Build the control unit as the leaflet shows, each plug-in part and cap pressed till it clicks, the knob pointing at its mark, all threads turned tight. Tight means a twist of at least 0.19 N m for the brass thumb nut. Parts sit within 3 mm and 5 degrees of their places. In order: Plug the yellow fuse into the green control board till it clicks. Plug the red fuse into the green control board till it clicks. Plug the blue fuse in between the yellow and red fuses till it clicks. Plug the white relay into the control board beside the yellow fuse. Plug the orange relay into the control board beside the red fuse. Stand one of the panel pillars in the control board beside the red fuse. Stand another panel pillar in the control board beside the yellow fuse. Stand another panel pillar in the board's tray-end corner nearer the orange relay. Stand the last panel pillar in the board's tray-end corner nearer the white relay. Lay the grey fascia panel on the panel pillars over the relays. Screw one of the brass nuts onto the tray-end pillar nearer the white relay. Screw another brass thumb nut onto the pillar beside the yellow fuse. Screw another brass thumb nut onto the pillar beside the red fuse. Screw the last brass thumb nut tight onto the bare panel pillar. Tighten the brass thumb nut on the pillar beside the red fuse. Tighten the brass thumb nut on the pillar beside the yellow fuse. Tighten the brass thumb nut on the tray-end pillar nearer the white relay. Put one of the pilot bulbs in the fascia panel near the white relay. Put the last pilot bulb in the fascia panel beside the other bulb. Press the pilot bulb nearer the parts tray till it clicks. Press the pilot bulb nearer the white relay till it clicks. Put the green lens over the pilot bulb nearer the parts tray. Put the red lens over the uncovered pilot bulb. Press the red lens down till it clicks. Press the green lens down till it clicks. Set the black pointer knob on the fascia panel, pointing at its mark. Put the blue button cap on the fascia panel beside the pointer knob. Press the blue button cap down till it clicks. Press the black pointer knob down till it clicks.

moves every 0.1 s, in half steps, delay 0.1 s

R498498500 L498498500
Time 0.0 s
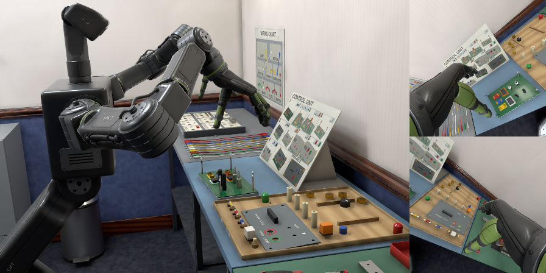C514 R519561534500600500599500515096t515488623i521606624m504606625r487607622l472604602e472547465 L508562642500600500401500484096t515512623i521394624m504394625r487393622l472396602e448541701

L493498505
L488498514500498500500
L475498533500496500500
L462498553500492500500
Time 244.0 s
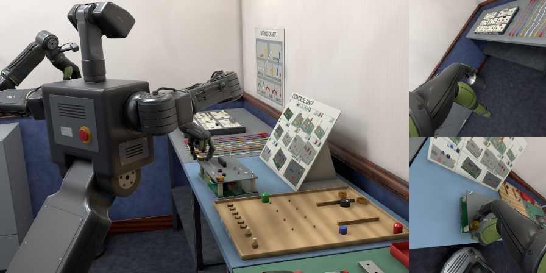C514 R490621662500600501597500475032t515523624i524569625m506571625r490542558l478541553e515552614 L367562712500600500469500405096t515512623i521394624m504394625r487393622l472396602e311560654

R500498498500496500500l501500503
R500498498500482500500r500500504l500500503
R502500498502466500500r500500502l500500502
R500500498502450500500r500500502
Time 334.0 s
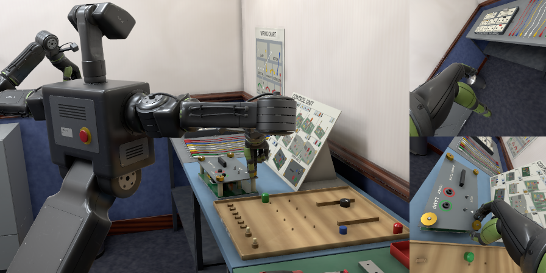C514 R533621614501600502506498600033t515523624i524571625m506571625r490540566l479539559e539555515 L367562712500600500469500405096t515512623i521394624m504394625r487393622l472396602e311561654

R502498500500432500500
R500498498500428500500
R498498500502426500500
R498500500502418500500
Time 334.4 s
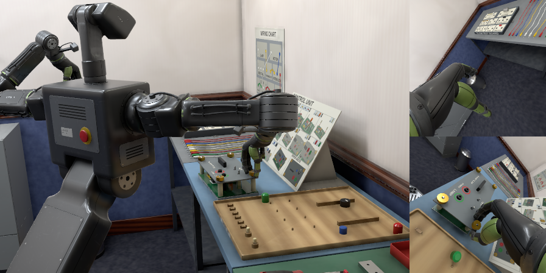C514 R533620614501600501457499590033t515523624i524571625m506571625r490540566l479539559e541554519 L367562712500600500469500405096t515512623i521394624m504394625r487393622l472396602e311561654

R500498500500406500500
R502498500500398500500
R502498500500394500500e518492592
R502498500500394500500
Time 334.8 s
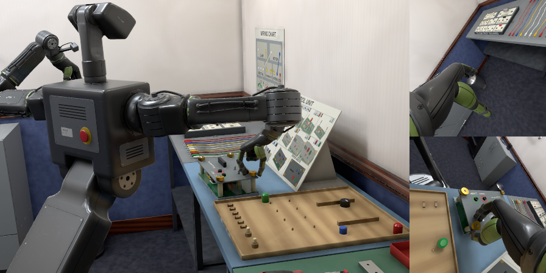C514 R533621614501600502409500541033t515523624i524571625m506571625r490540566l479539559e545554533 L367562712500600500469500405096t515512623i521394624m504394625r487393622l472396602e311561654

R502498500500394498500
R502500498500396498500e501494589
R502498498498396498500
R502498498498394498500
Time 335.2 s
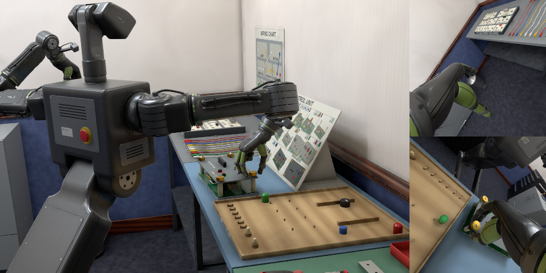C514 R534621614501600503406502465033t515523624i524571625m506571625r490540566l479539559e547553552 L367562712500600500469500405096t515512623i521394624m504394625r487393622l472396602e311561654

R502498500498396498500e490490567
R502498500500406500500
R500498498500424500500
R501500496500452500500
